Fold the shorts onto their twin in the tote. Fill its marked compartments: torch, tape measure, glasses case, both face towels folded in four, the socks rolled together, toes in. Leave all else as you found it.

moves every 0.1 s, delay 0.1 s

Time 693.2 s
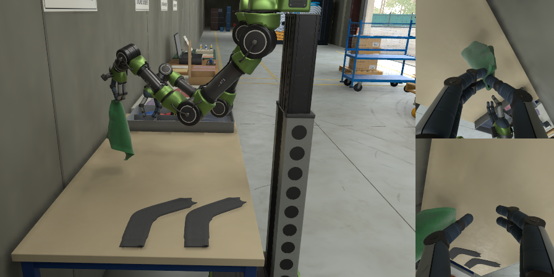C519 R426633715490598481576520561041t500471645i512528646m488528647e519620710 L401599656487597521431476569000t500509644i512496647m488497646e486600610

hold
hold
hold
hold
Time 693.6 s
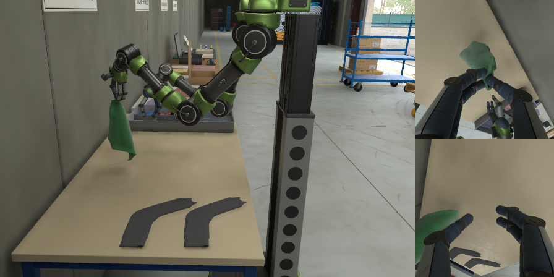C519 R426633715490598481576520561041t500471645i512528646m488528647e519620710 L401599656487597521431476569000t500509644i512496647m488497646e486600610

hold
hold
hold
hold
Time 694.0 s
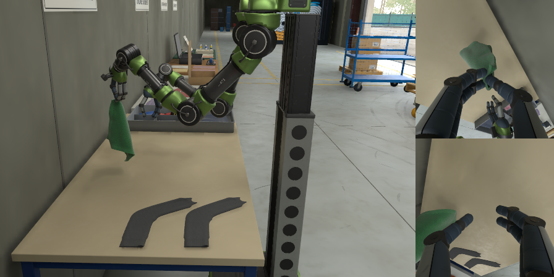C519 R426633715490598481576520561041t500471645i512528646m488528647e519620710 L401599656487597521431476569000t500509644i512496647m488497646e486600610

hold
hold
hold
hold
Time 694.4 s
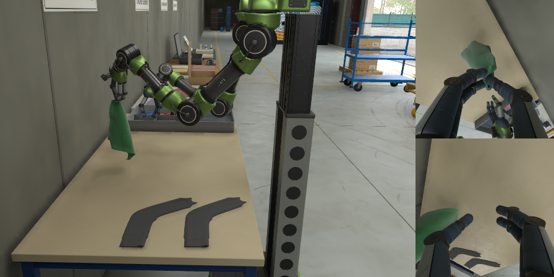C519 R426633715490598481576520561041t500471645i512528646m488528647e519620710 L401599656487597521431476569000t500509644i512496647m488497646e486600610

hold
hold
hold
hold
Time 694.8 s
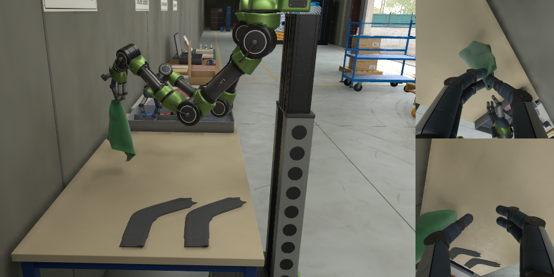C519 R426633715490598481576520561041t500471645i512528646m488528647e519620710 L401599656487597521431476569000t500509644i512496647m488497646e486600610

hold
hold
hold
hold
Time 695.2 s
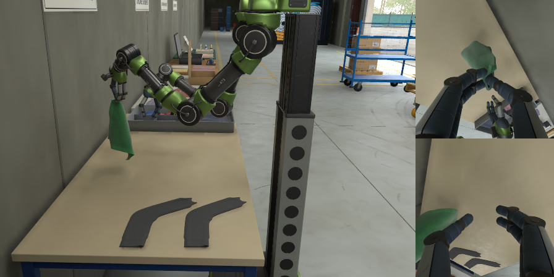C519 R426633715490598481576520561041t500471645i512528646m488528647e519620710 L401599656487597521431476569000t500509644i512496647m488497646e486600610

hold
hold
L500499497500502500500
L499499494499504500500
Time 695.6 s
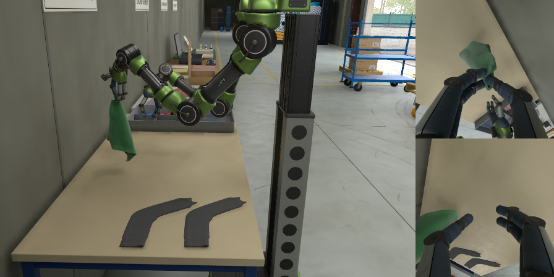C519 R426633715490598481576520561041t500471645i512528646m488528647e519620710 L401599656487597521431476569000t500509644i512496647m488497646e486600610

L497499489498506500500
L496499485497509500500
L494499480497512499500
L493499476496514499500
